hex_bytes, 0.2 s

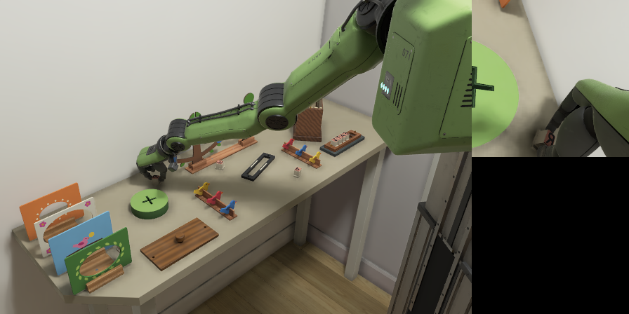R -228 794 1125, 7 94 33, -98 0 20, 9, tips 15 29 124, 15 62 126, 6 44 74, -10 40 66. Base. Camera 818, 1 54 84, 100 -2 0

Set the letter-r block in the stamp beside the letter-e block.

800800800800800800FFF8018098028027F57F7800800800800800800800800800
